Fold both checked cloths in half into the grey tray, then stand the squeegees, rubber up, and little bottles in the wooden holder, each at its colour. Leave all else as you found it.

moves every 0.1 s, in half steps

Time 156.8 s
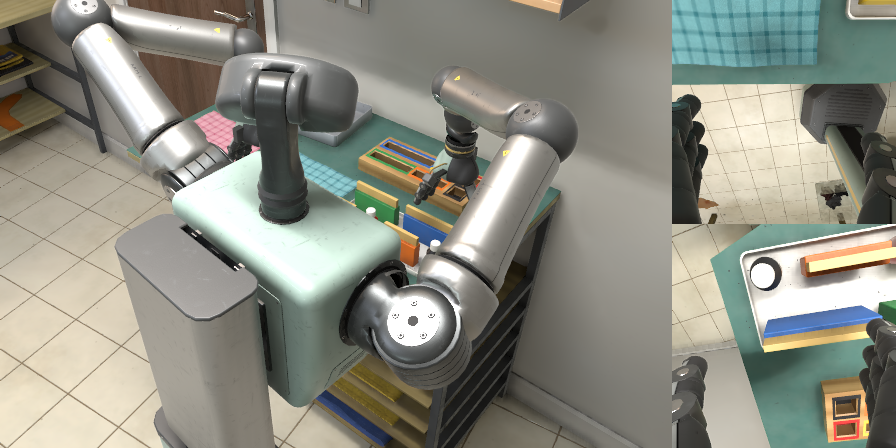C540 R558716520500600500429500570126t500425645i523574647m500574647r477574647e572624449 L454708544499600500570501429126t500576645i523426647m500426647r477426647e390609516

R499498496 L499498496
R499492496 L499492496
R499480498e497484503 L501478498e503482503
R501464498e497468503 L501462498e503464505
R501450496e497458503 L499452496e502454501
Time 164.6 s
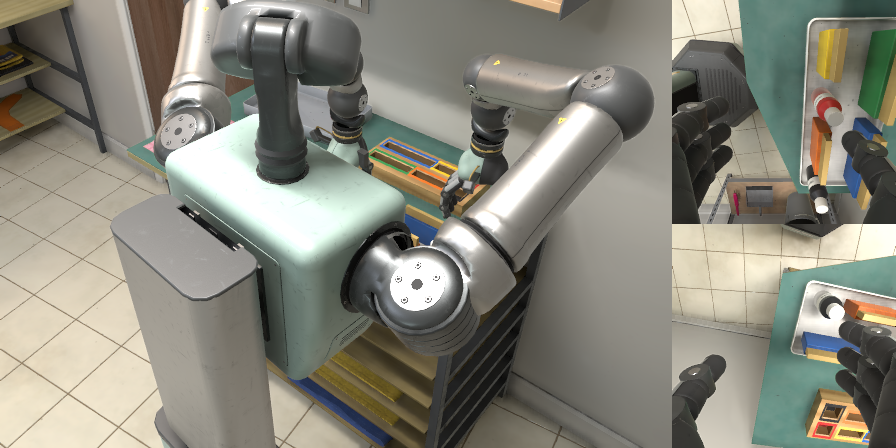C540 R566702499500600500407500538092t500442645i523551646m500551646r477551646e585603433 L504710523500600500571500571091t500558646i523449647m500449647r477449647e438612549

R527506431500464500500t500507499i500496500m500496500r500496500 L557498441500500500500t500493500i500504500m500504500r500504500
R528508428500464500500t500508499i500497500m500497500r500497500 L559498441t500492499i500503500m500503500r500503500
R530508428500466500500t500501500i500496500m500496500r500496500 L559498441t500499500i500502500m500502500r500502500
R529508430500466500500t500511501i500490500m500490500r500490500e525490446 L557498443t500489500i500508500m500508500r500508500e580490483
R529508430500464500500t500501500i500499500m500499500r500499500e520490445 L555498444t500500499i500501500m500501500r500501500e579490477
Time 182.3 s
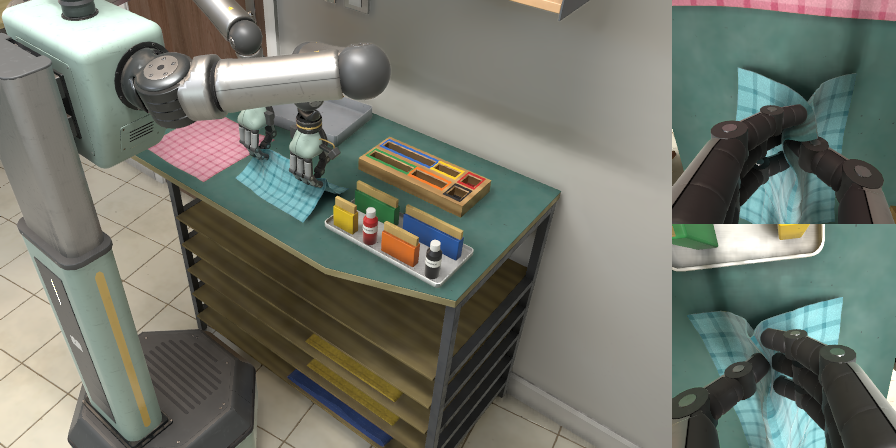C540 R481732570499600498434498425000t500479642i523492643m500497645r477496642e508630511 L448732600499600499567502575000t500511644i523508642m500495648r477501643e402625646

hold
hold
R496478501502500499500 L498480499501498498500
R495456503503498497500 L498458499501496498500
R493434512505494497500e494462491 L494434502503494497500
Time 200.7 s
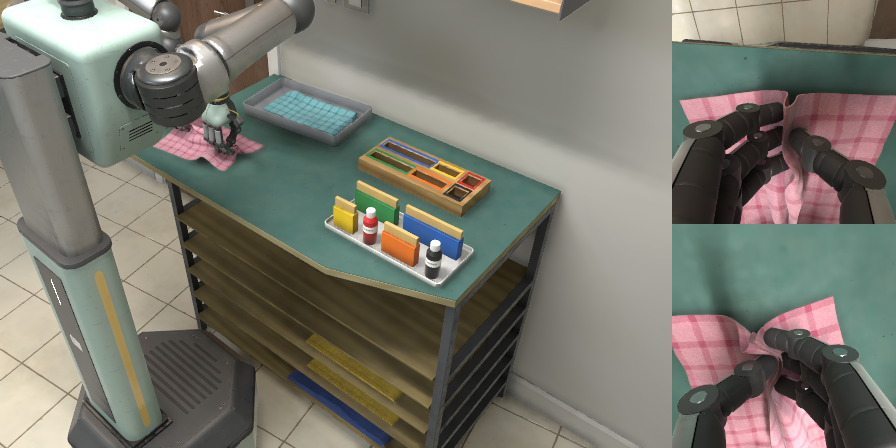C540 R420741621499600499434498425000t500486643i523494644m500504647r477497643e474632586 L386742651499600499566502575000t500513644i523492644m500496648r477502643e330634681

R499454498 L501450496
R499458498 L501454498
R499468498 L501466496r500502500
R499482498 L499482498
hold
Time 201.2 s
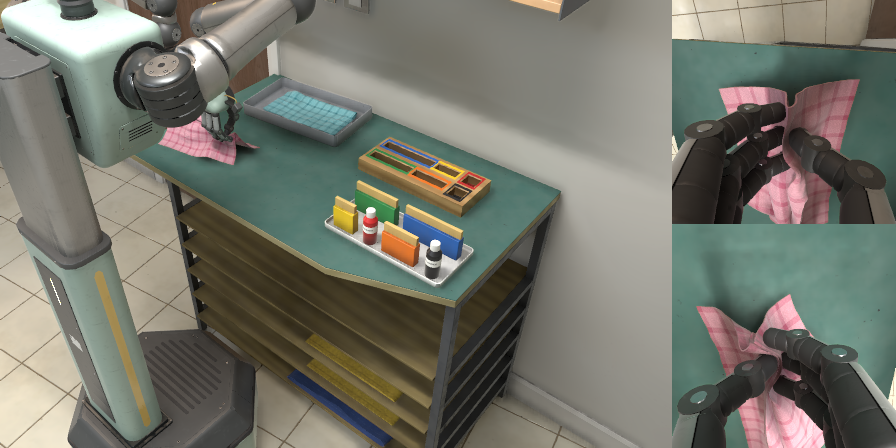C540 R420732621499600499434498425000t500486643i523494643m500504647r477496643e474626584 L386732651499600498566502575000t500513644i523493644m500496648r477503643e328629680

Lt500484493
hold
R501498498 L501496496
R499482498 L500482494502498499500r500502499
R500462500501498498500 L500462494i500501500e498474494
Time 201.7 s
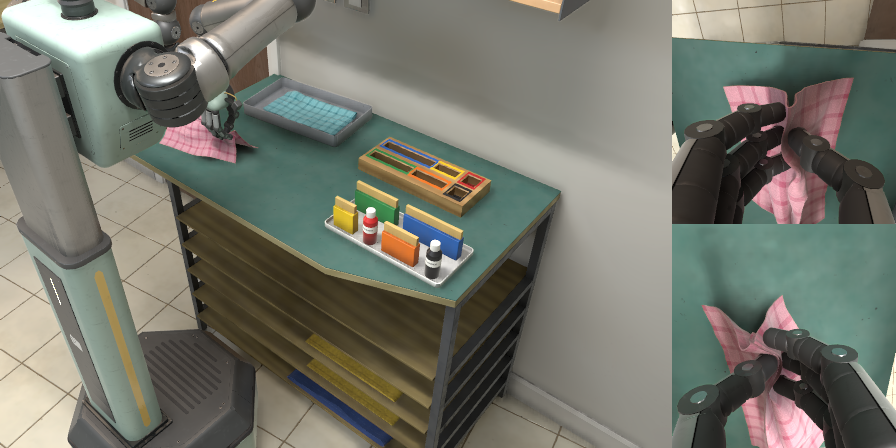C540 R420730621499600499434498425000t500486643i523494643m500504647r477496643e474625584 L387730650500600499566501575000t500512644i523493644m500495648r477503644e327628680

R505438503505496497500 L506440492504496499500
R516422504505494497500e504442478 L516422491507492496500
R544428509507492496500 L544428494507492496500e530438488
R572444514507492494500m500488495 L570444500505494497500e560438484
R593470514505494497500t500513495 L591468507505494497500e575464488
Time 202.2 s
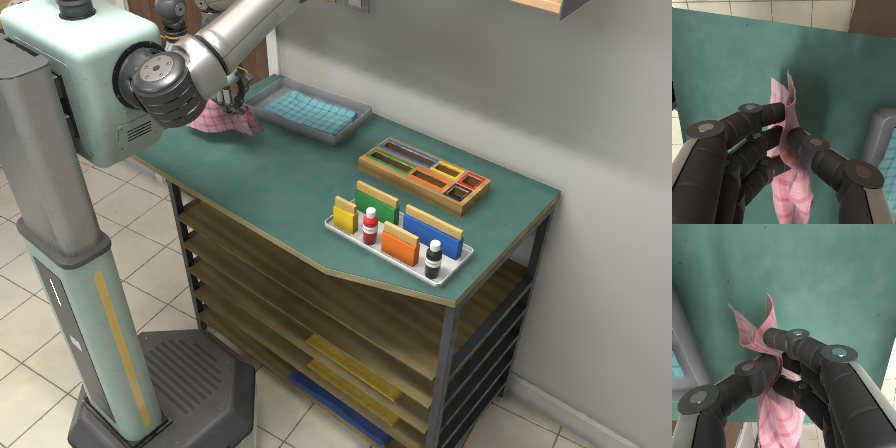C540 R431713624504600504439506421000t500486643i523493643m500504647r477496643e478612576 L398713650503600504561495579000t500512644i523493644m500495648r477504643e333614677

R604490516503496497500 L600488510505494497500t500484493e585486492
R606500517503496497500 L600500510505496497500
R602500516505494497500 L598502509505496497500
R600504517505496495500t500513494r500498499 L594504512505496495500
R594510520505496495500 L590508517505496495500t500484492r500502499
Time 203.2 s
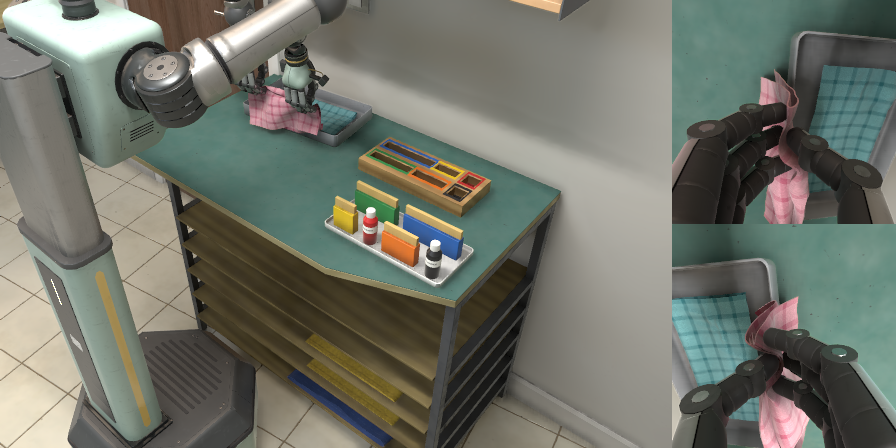C540 R476723640510599514444517419000t500487644i523494644m500505648r477495643e490618566 L441723665509599514556483581000t500511645i523494644m500494649r477505643e369618670

R531538547507500494500 L529538548507500496500e521536501
R528532544507500496500 L528532542507500496500
R524526537505500497500 L524526537505500495500
R524520535505500497500 L524520537505500495500
R524518535505500497500 L522518537505500497500
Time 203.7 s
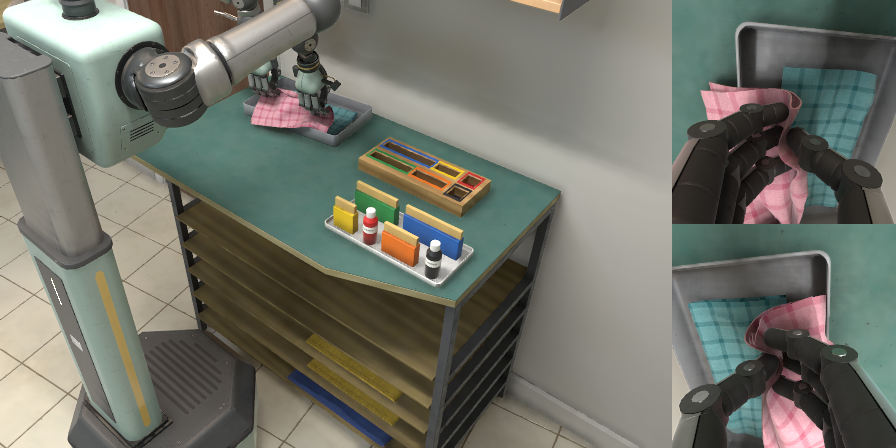C540 R483730651513598518445522420000t500487644i523494644m500505648r477495643e487626573 L448730675513597518555478581000t500511645i523494644m500494649r477505643e373626670

R524518537505500497500 L524518537505500497500
R524518535 L524518535
R521518532 L521518532
R518516528504500499500 L518516528502500499500
R517516524 L517516526
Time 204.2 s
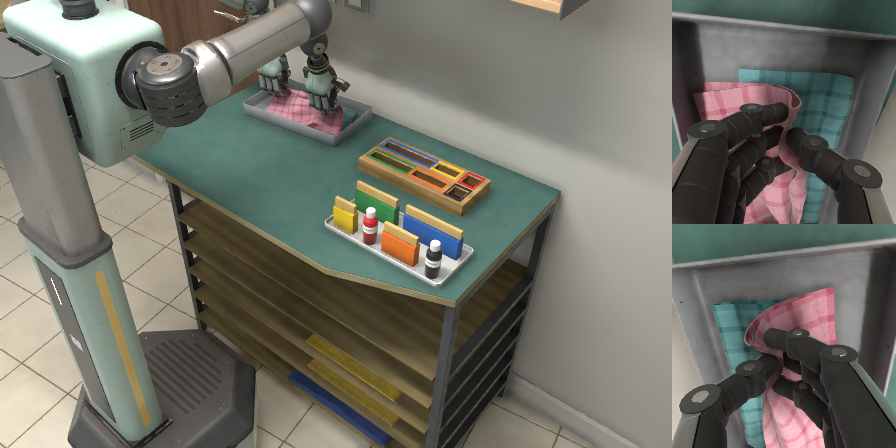C540 R491736662514597521445525420000t500487644i523494644m500505648r477495643e482632578 L455736686514597521555475580000t500511645i523494644m500494649r477505643e379631668

R517516524 L519514524501500498500
R516514523 L516514523
R513512519 L511512520
R507508511 L507506512
L501502502502500499500
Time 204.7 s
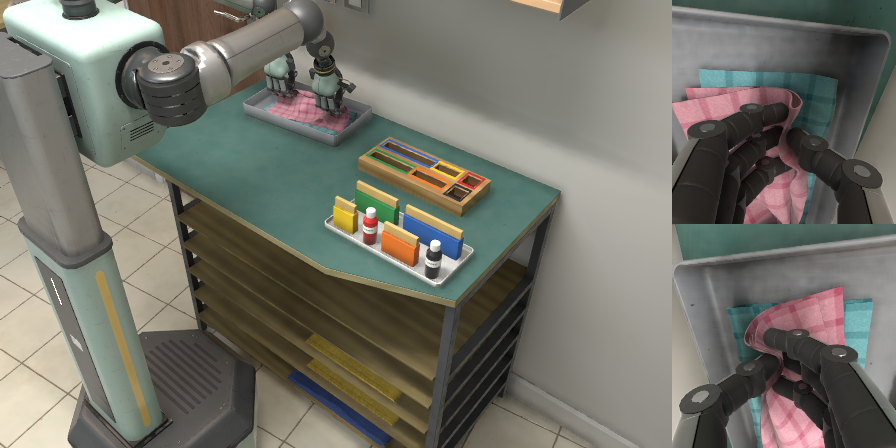C540 R494740668514597521445526420000t500487644i523494644m500505648r477495643e478638583 L459740692514597521555474580000t500511645i523494644m500494649r477505643e383635666

hold
hold
hold
hold
L498498501
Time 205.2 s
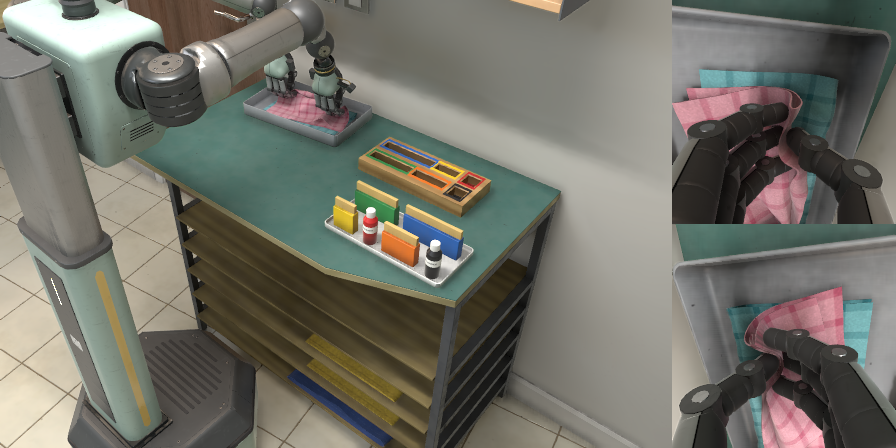C540 R494740667514597521445526420000t500487644i523494644m500505648r477495643e478638583 L459740692515597522555474580000t500511645i523494644m500494649r477505643e383635666

hold
L498498499
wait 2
Rt500511495i500501500m500489495r500501500 Lt500489494i500497501m500510495r500497501
Rt500500498i500513502m500502498r500513503 Lt500511502i500477505m500486502r500476507
Rt500488501i500527503m500518499r500521503 Lt500541503i500457505m500456501r500450507
Rt500482502i500530503m500524499r500526503 Lt500545503i500452502m500450500r500438501
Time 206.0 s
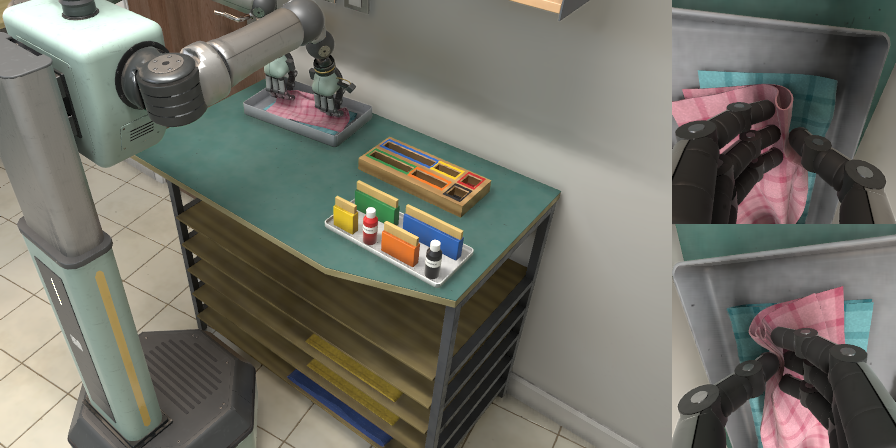C540 R494740667514597521445526420005t500486643i523504645m500508646r477505645e478638583 L459740692515597522555474580020t500519646i523476649m500482650r477485650e382635666

Rt500482502m500522500 Lt500545499i500465499
Rt500489501i500515500r500517501 Lt500529496i500478497m500475495r500473495
hold
hold
Lt500504499r500498500
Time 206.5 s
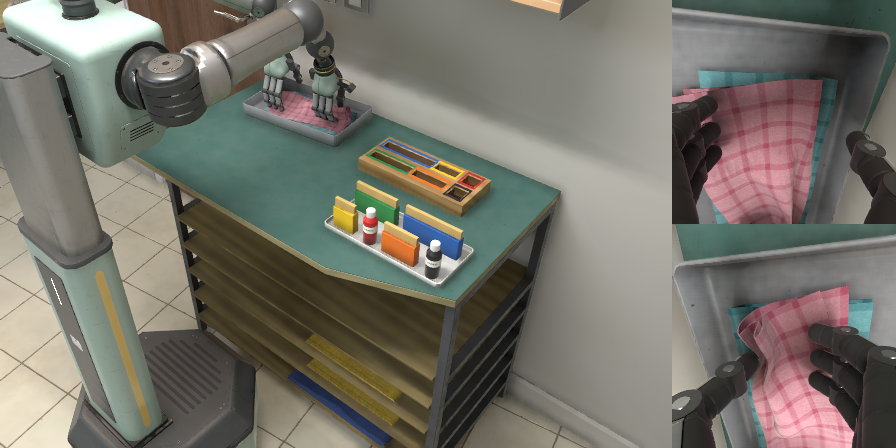C540 R494740667514597521445526420043t500469645i523528646m500530646r477529647e478638583 L459740692515597522555474580107t500563645i523438647m500438647r477438646e382635666

Lt500502500
Lt500501500
hold
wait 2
R500496500501500498500 L500498500
R503496503505500497500 L501496504505500497500
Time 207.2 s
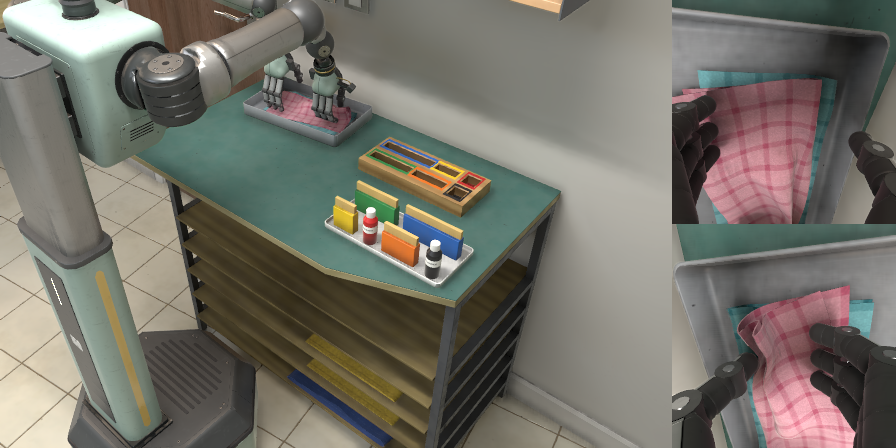C540 R494740668515596522446527420044t500469645i523529646m500530646r477530647e478638583 L459740692515597522554474580110t500565645i523438647m500437646r477437647e383635666

R506494509507500496500 L504494507507500494500
R509492510509500494500 L507494511509500494500
R507492511509500494500 L507492512509500494500
R509492510509500494500 L507492511509500495500
R509490512509500495500 L507490512509500495500
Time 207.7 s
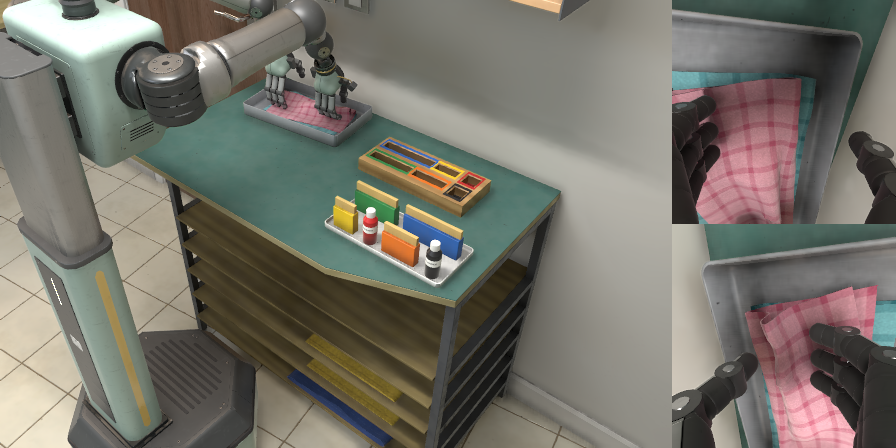C540 R497738671520594529447535423044t500469645i523529646m500530646r477530647e479638582 L461739695520594529553465577110t500565645i523438647m500437646r477437647e381635667

R509488512509500495500 L509488512509500494500
R507488512507500494500 L507488512507500494500
R507486512507500494500 L507486512507500496500
R503480505 L504480507
R498468494499500502500 L498468494498500501500
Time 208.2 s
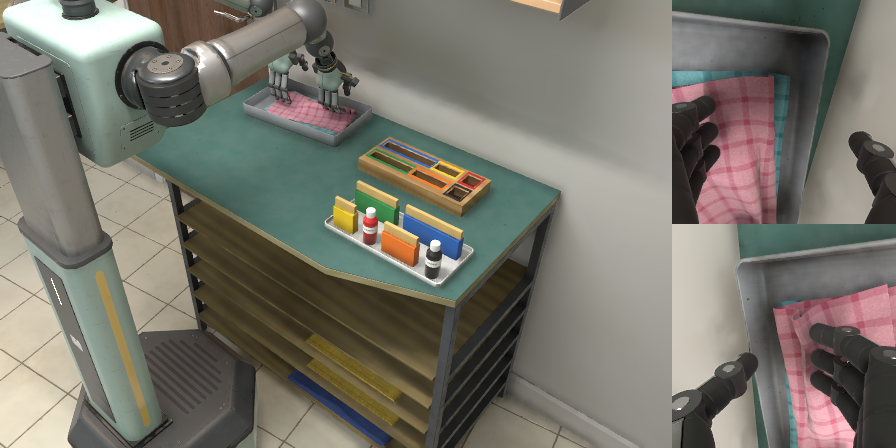C540 R499736675524591534449542425044t500469645i523529646m500530646r477530647e480636582 L464736699523591534551458575110t500565645i523438647m500437646r477437647e381634667

R490456484491500506500 L490454484493500504500
R483448476488500507500 L484448479488500507500e500466494
R478448463488502507500 L479448477488500507500
R473462447488502509500 L477454477489502505500
R466474435488502509500 L473464478492502502500
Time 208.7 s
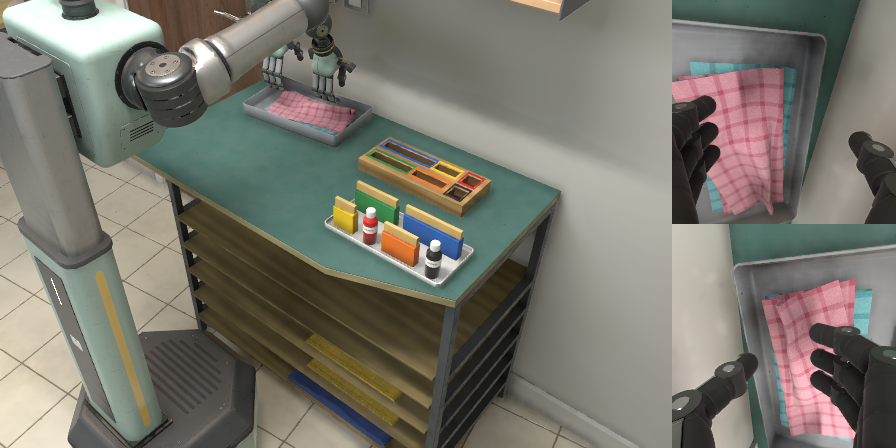C540 R494723667518595525446531422044t500469645i523529646m500530646r477530647e482627578 L460723694519595526554468578110t500565645i523438647m500437646r477437647e378624667

R460484420490504509500 L470472479494504502500
R455490411489504507500e532476458 L468478480496504499500
R452494407489504507500e528478459 L466478480496504499500
R452494407490504509500e528486459 L466478480496504499500
R452494407490504509500e526488460 L466478482495504497500
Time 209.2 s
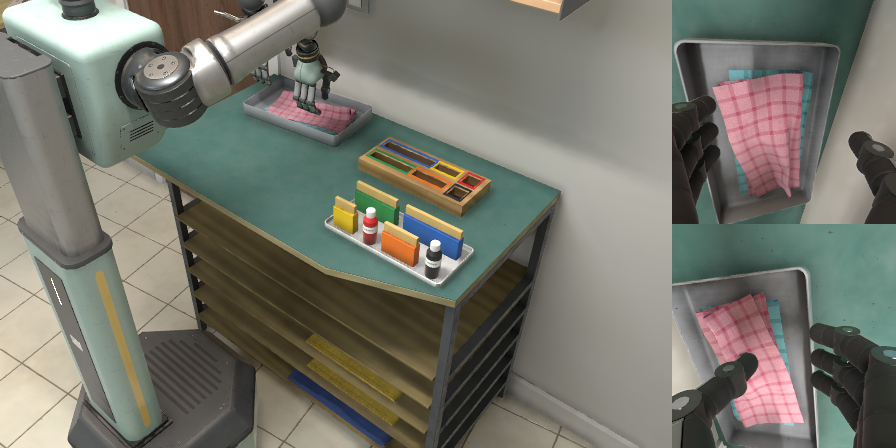C540 R482721643511598516441520422044t500469645i523529646m500530646r477530647e491620565 L451716689520596521556471578110t500565645i523438647m500437646r477437647e367619671

R455494409489504507500 L466480482495504497500
R455496411489504507500 L468480482496504499500
R453494409490504509500 L466480480496504499500
R452494407490504509500 L468480480496504499500
R452494407490504509500e515494465 L468478480498506499500
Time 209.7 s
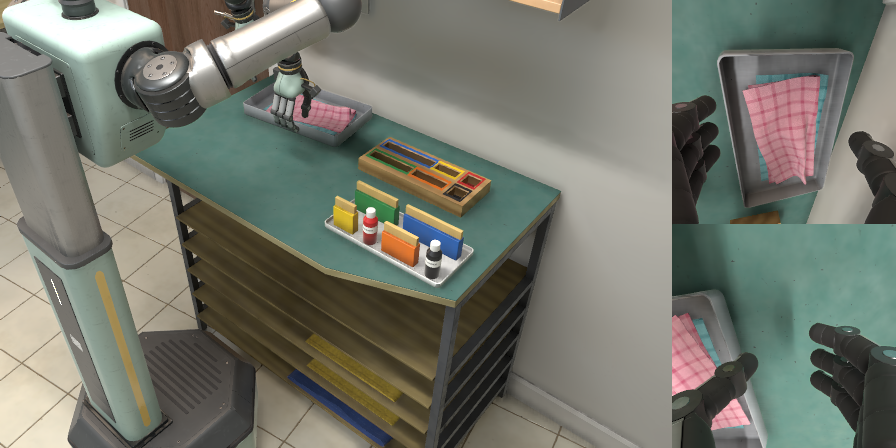C540 R469719618505600507437509423044t500469645i523529646m500530646r477530647e497618553 L442711684523596516559473577110t500565645i523438647m500437646r477437647e356616674

R455494409488504507500e514492467 L466478480497506497500
R453494409489504507500e514498467 L466480482495504497500
R451494410490506509500e512500468 L466480482496504499500
R456494414490504509500 L468480482496504499500
R462496421491504506500 L473482483496504499500
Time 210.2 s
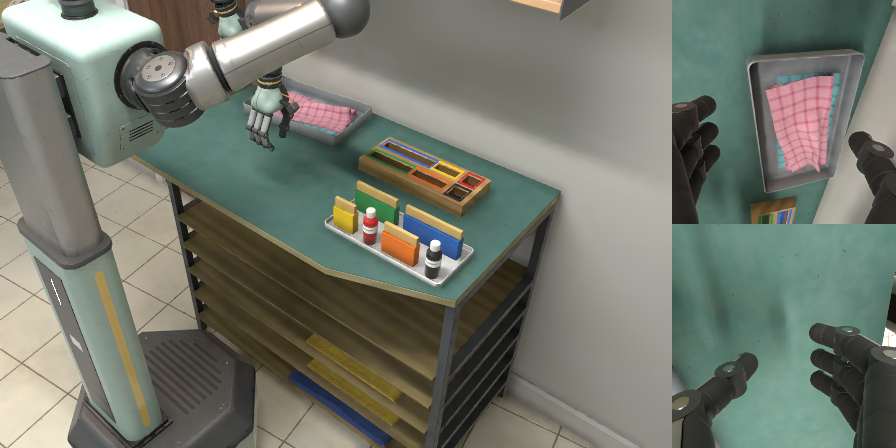C540 R457718595498600499434498425044t500469645i523529646m500530646r477530647e501616543 L434706680525596512561475575110t500565645i523438647m500437646r477437647e344614676

R468496434491504505500 L477486485
R475496453493502504500 L483488490498502499500
R484498473 L488492493
R493500488499500502500
hold
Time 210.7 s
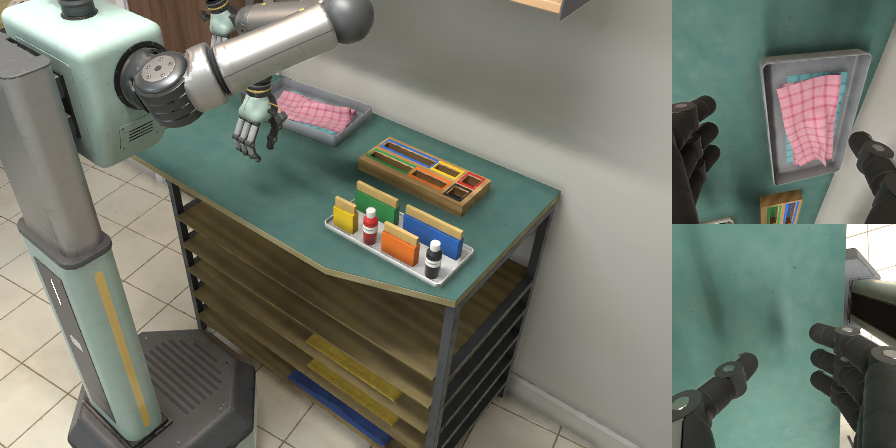C540 R450717582494600494432492427044t500469645i523529646m500530646r477530647e502617539 L429703677526596509563476574110t500565645i523438647m500437646r477437647e339613676

R499498498
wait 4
L499498498
hold
R498498499
hold
hold
B500494500
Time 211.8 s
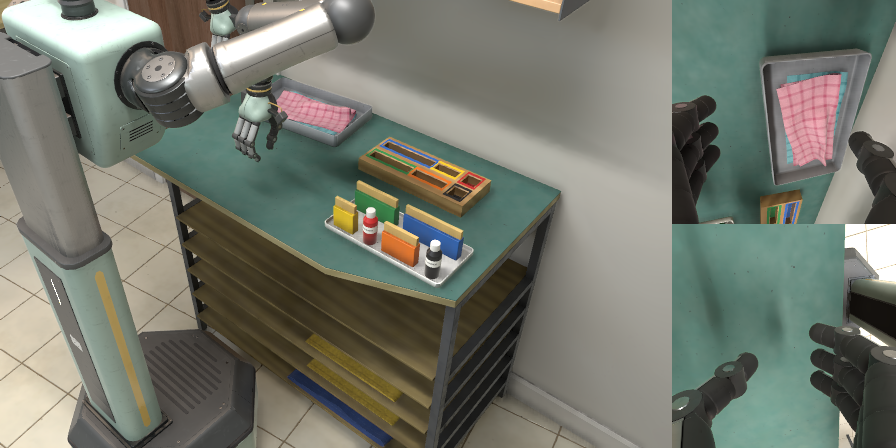C540 R450717582494600493432491427044t500469645i523529646m500530646r477530647e502617539 L429703677526596509563476574110t500565645i523438647m500437646r477437647e339613676

B501483501
B503470501
B504458501
B505449502
B506442502
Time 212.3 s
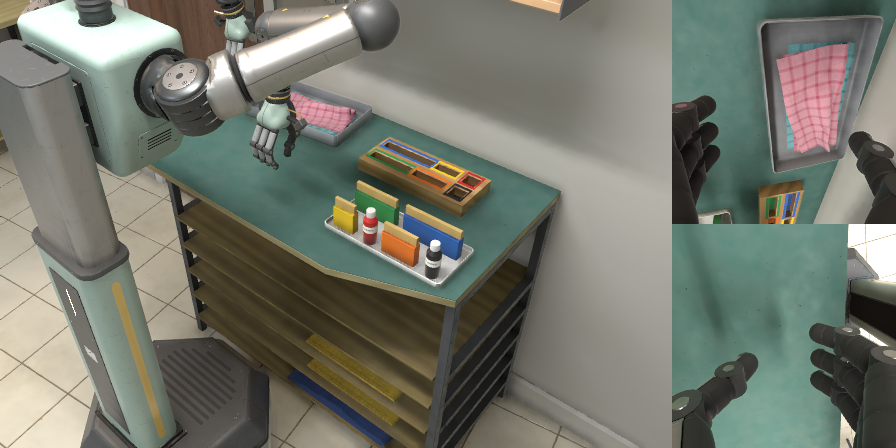C540 R464717572494600493433491427044t500469645i523529646m500530646r477530647e517617529 L443703667526596509562476574110t500565645i523438647m500437646r477437647e354613666

B506438502
B505439502
B505440503
B505445502
B505451502
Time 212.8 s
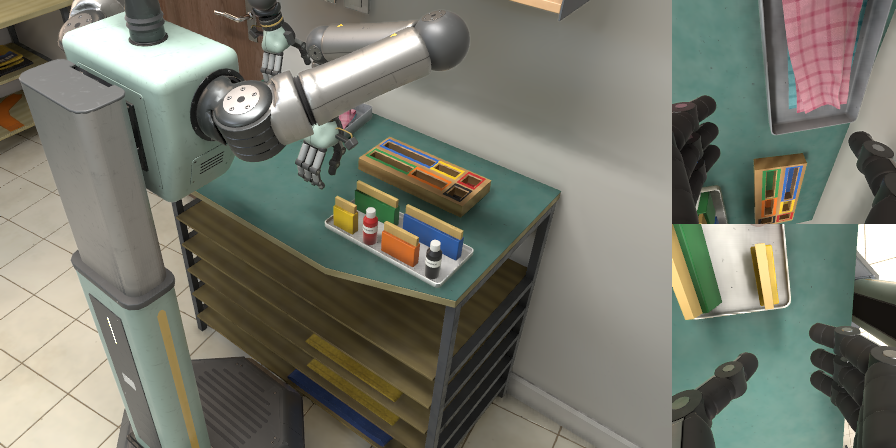C540 R491717553494600493433491426044t500469645i523529646m500530646r477530647e544617511 L469703648526596510562476575110t500565645i523438647m500437646r477437647e379613646

R498500501 B504461501
B503472501
B501484500
hold
hold
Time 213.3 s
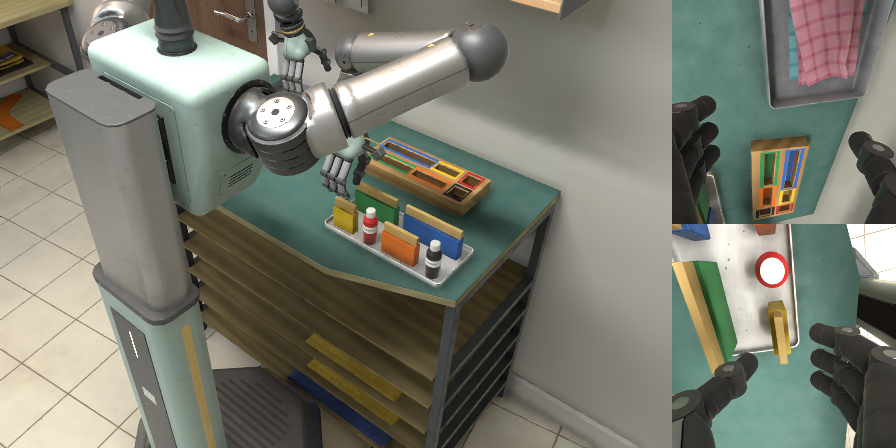C540 R502717545494600493434491426044t500469645i523529646m500530646r477530647e555617504 L480703640526596510561476575110t500565645i523438647m500437646r477437647e389613638

hold
hold
hold
hold
hold
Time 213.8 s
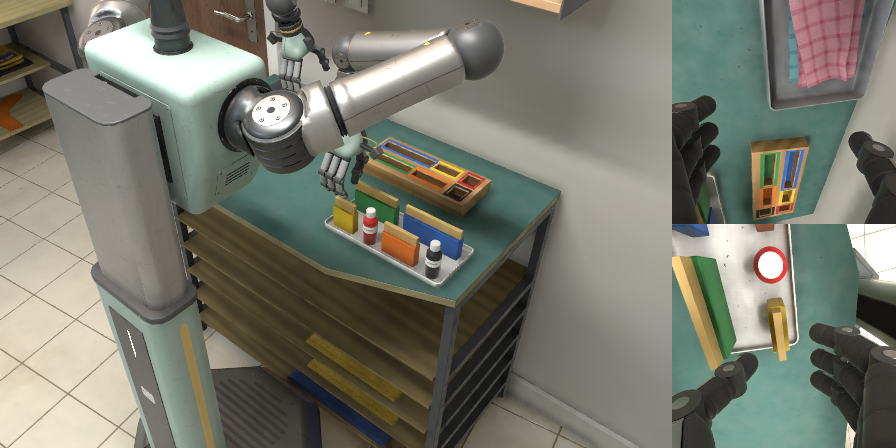C540 R502717546494600493434491426044t500469645i523529646m500530646r477530647e554617504 L480703641526596510561476575110t500565645i523438647m500437646r477437647e389613638

hold
hold
R498516499500498500500t500503500i500497500m500497500r500496500
R497534497500496500500t500505500i500496500m500495500r500494500
R499544496502496499500t500505500i500496500
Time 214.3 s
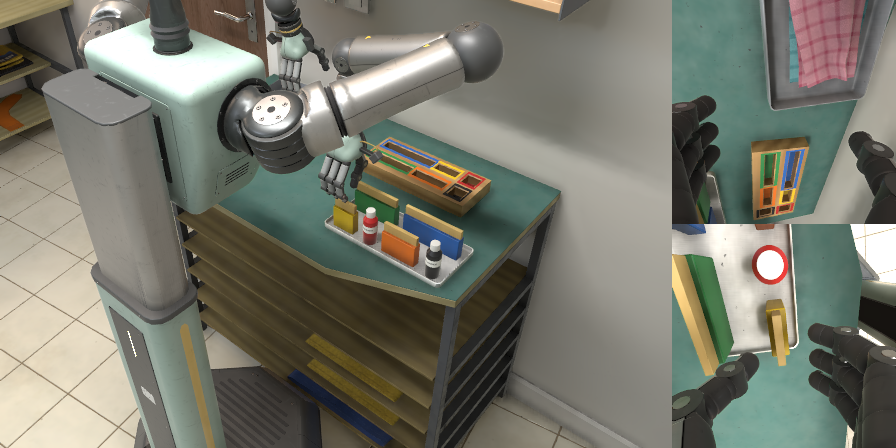C540 R501720546494600493434491425042t500470645i523528646m500529646r477528647e555620505 L479703641526596510561476575110t500565645i523438647m500437646r477437647e389613638

R499546498502496499500t500505500i500496500m500495500r500494500
R499540498t500505500i500496500m500495500r500494500
R498530499t500505500i500496500m500495500r500494500
R498516499t500505500i500496500m500495500r500494500
Rt500505500i500496500m500495500r500494500
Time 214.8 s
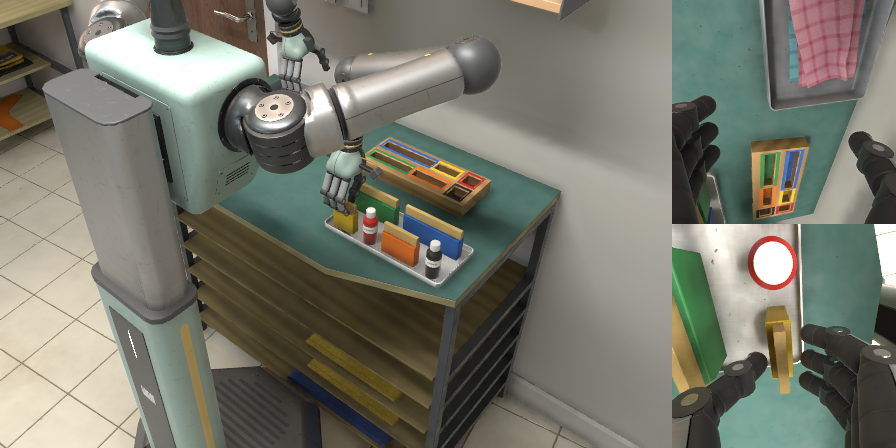C540 R501730546494600494436491424026t500478645i523522646m500521646r477519647e555626508 L480703641526596510561476575110t500565645i523438647m500437646r477437647e389613638

Rt500505500i500496500m500495500r500494500
Rt500505500i500496500m500495500r500494500
Rt500505500i500496500m500495500r500494499
R499498498t500505500i500496500m500495500r500494499
Rt500505500i500496500m500495500r500494500
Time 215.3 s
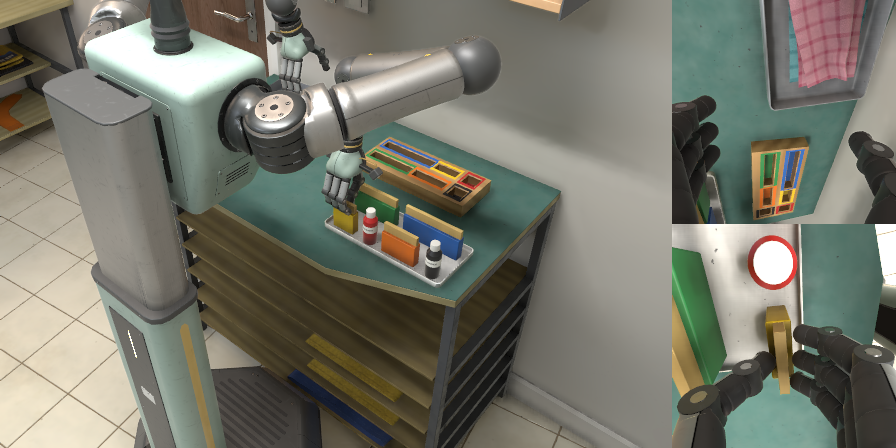C540 R501730546494600494436492424012t500484645i523516646m500514647r477510646e556626508 L479703641526596510561476575110t500565645i523438647m500437646r477437647e389613638

Rt500505500i500496500m500495500
Rt500505500i500496500m500495500r500498500
Rt500499500i500495500m500495500r500501500
Rt500511495i500495498m500495498r500493497
Rt500522489i500491496m500490495r500487495
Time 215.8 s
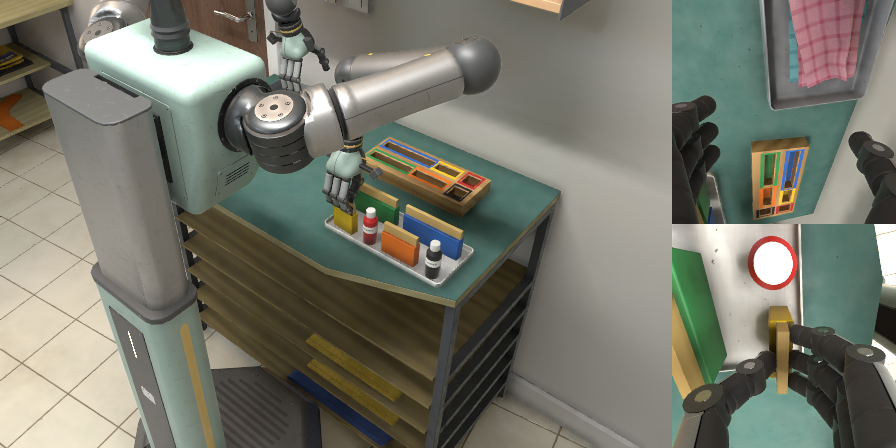C540 R501730546494600494436492424006t500486645i523512647m500509647r477508647e556626508 L479703641526596510561476575110t500565645i523438647m500437646r477437647e389613638

Rt500530482i500487494m500486492r500483492
Ri500487494
R499496498i500486494m500485493r500483492
R499480498
R502460499
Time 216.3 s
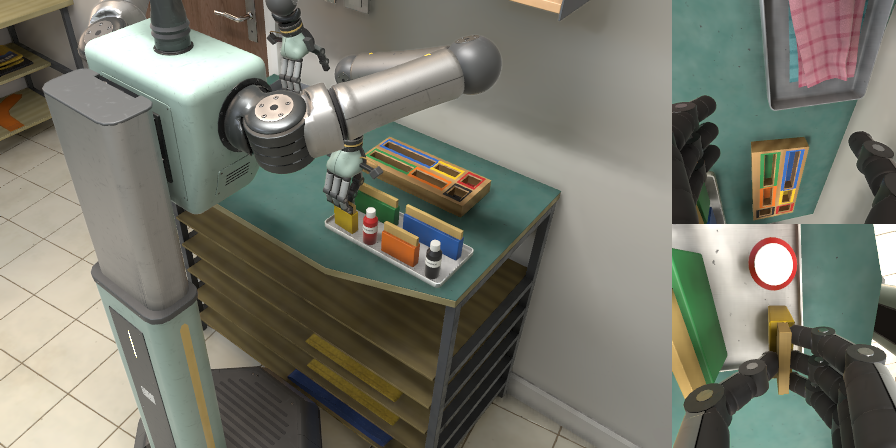C540 R501730546494600494436491424003t500489644i523512646m500509646r477507647e556625507 L480703641526596510561476575110t500565645i523438647m500437646r477437647e389613638

R513438509e493456483
R526424520e493446475
R542422534e491450475
R556430545e485442481
R565448551e482452494
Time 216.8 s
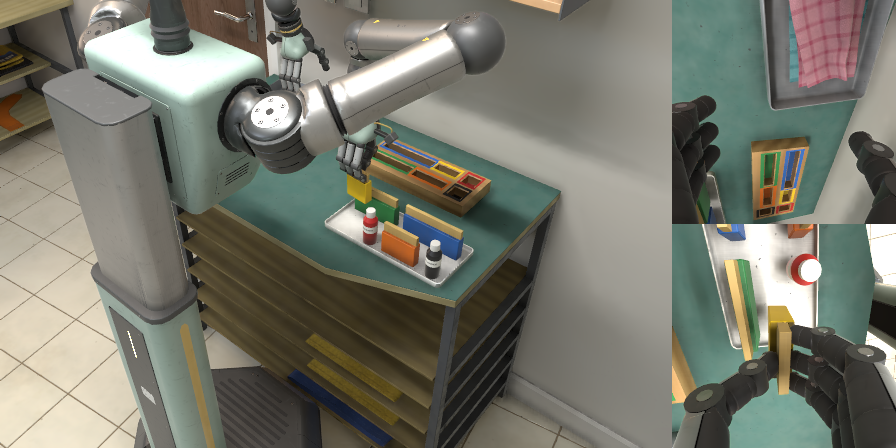C540 R511710553494600494436492424003t500489644i523512646m500509646r477507647e553611501 L479703641526596510561476575110t500565645i523438647m500437646r477437647e389613638

R573464555
R578488560
R580510559
R580522559
R579522562499500498500e487514551
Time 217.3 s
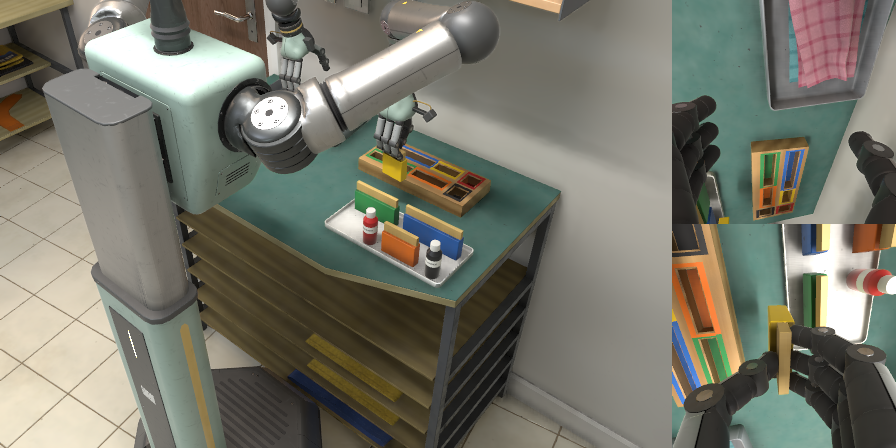C540 R530708568494600493436491424003t500489644i523512646m500509646r477507647e551611506 L480703641526596510561476575110t500565645i523438647m500437646r477437647e389613638

R578522560e482514557
R578520560e481518559
R578520558e479528561
R578520558e475538569
R571522556
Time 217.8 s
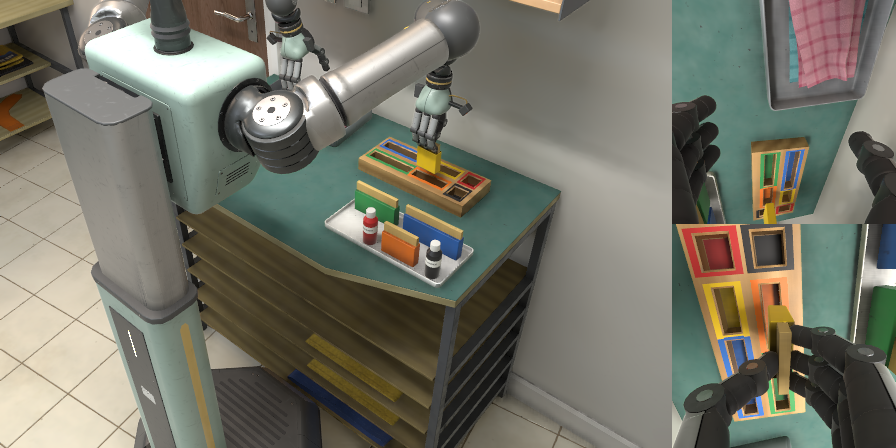C540 R555715587494600493436491424003t500489644i523512646m500509646r477507647e546617522 L479703641526596510561476575110t500565645i523438647m500437646r477437647e389613638

R560520548
R542516532
R526512518
R512506507
hold
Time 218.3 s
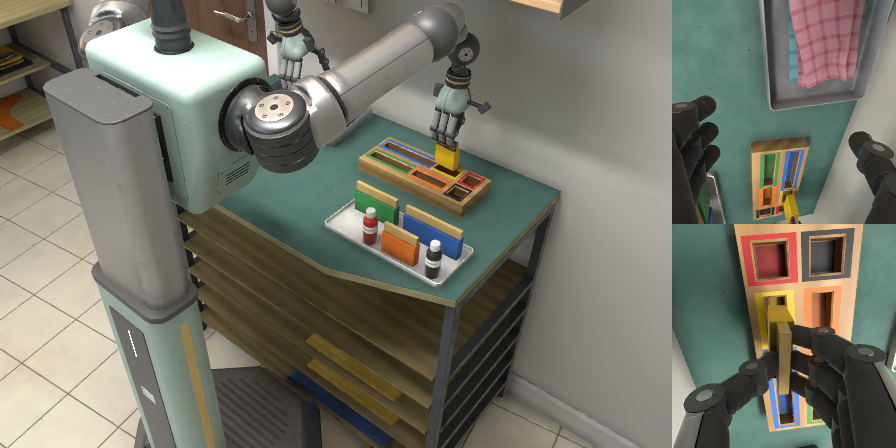C540 R566720595495600493436491423003t500489644i523512646m500509646r477507647e540624534 L479703641526596510561476575110t500565645i523438647m500437646r477437647e389613638

hold
hold
hold
hold
R497502497500496500500t500527485m500484493
R497506497501492502500
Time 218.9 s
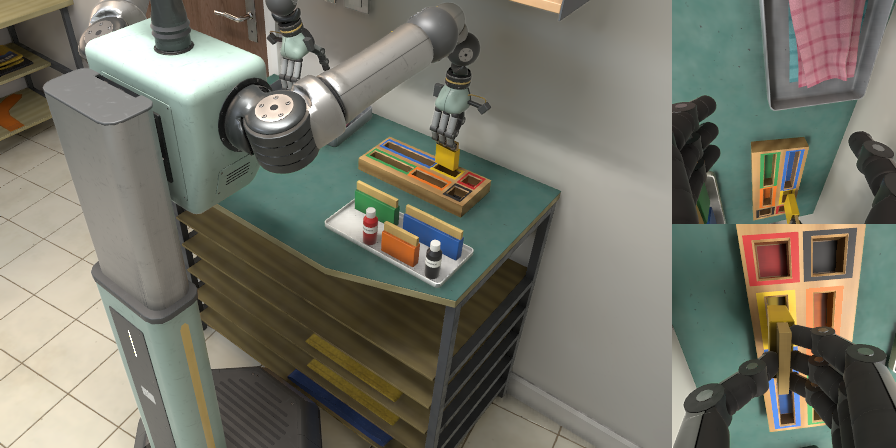C540 R566720595495600493436492423003t500489644i523512646m500509646r477507647e540624534 L479703641526596509561476575110t500565645i523438647m500437646r477437647e389613638

R497508497499490502500
R499506496499492502500
R499506498501494502500
R499508496
R497510497
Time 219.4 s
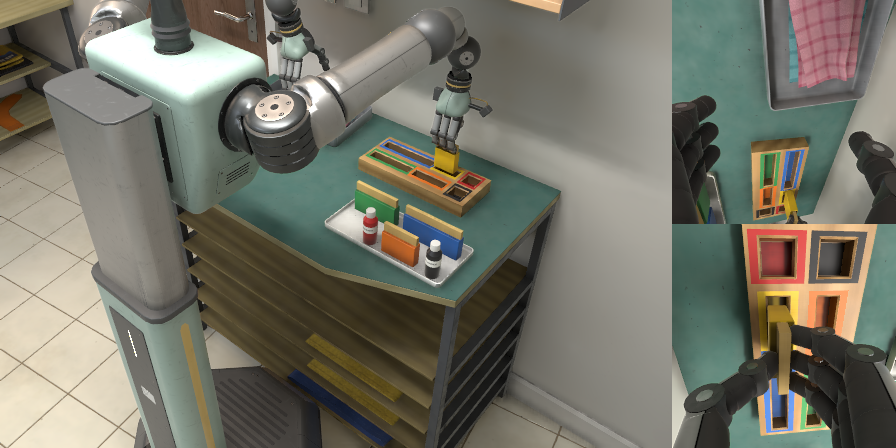C540 R566723595494599492442490419003t500489644i523512646m500509646r477507647e540626535 L479703641526596509561476575110t500565645i523438647m500437646r477437647e389613638

R497508497
R497510497
R497514497
R499498498
R498498499
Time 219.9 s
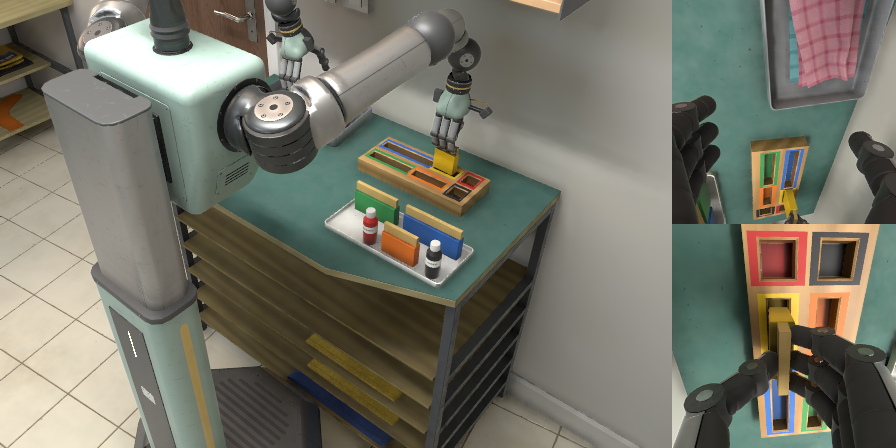C540 R566723595493600493442490419003t500489644i523512646m500509646r477507647e540626535 L479703641526596510561476575110t500565645i523438647m500437646r477437647e389613638

hold
hold
hold
hold
hold
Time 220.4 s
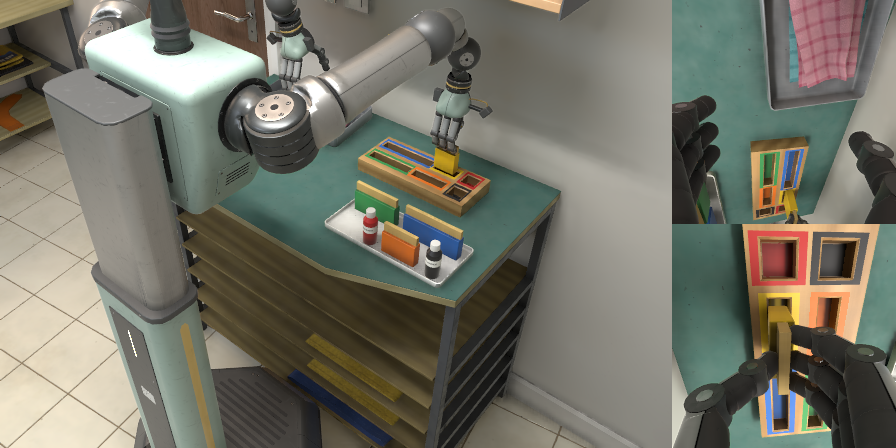C540 R566723596494600493442490419003t500489644i523512646m500509646r477507647e540626535 L479703641526596510561476575110t500565645i523438647m500437646r477437647e389613638

R497498495
R498496492
R500494492499498498500
R502496491499496498500
R500500492
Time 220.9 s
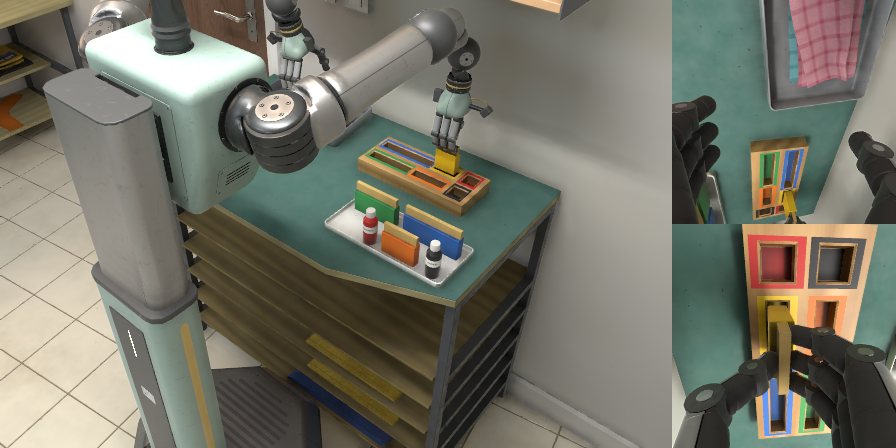C540 R567723594494600492444490418003t500489644i523512646m500509646r477507647e540625534 L479703641526596509561476575110t500565645i523438647m500437646r477437647e389613638

R498506494
R499508496
R499510496
R499510496
R499508496
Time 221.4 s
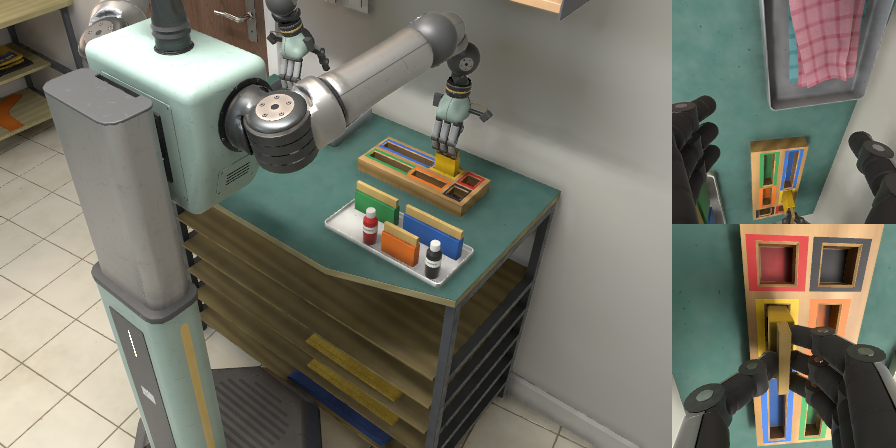C540 R567726594494600492444490418003t500489644i523512646m500509646r477507647e541627534 L479703641526596510561476575110t500565645i523438647m500437646r477437647e389613638

R499508496
R497508497
R497508497
R499508496
R499510496
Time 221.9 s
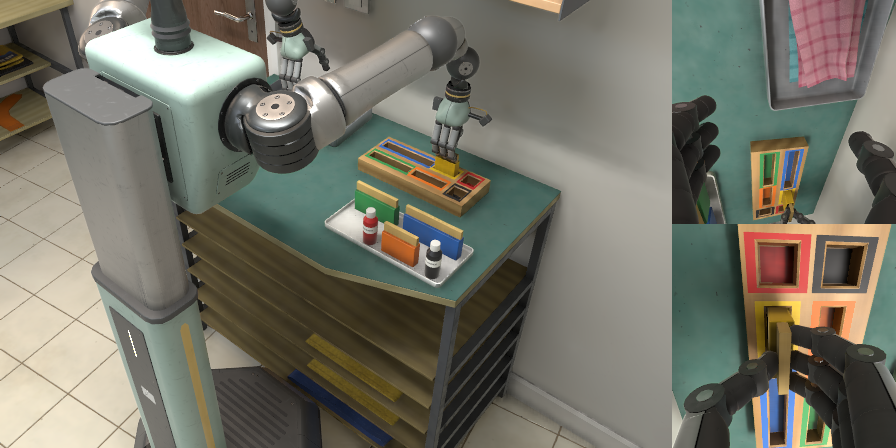C540 R567728594494600492444490418003t500489644i523512646m500509646r477507647e541628535 L479703641526596510561476575110t500565645i523438647m500437646r477437647e389613638

R499510496
R499506496
hold
hold
R499498498
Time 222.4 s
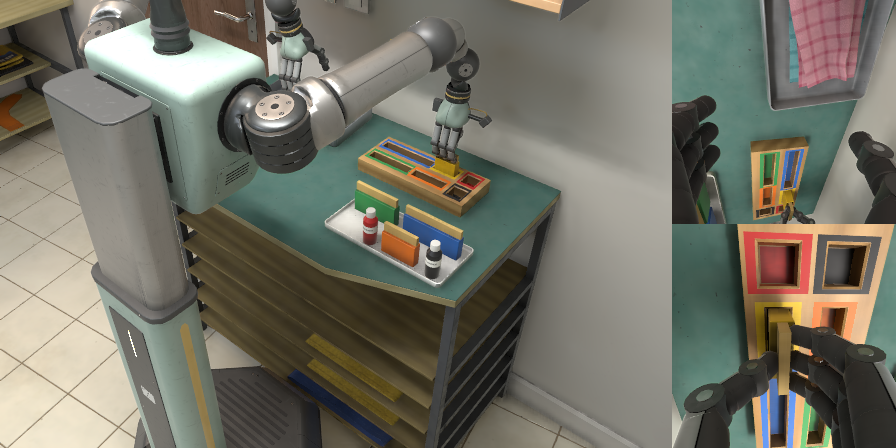C540 R567729594494600492444490418003t500489644i523512646m500509646r477507647e541629535 L479703641526596510561476575110t500565645i523438647m500437646r477437647e389613638

hold
hold
hold
hold
R499502496t500517492i500491496m500490496r500489495
R497506497t500503499i500498499m500498499r500498499
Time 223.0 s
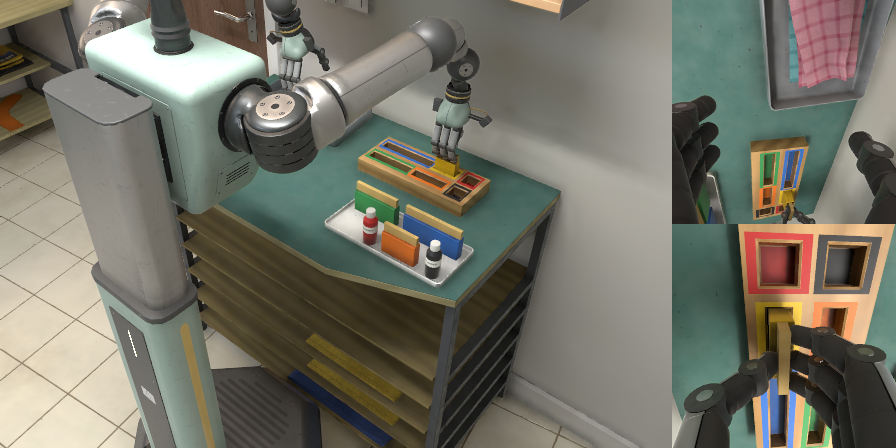C540 R567729594494600492444490418004t500488644i523512646m500509646r477507647e541629535 L479703641526596510561476575110t500565645i523438647m500437646r477437647e389613638

Rt500499500i500501500m500501500r500501500
hold
Rt500500499i500501500m500501500r500501500
Rt500499500i500501500m500501500r500501500
Rt500496500i500504500m500504500r500504500
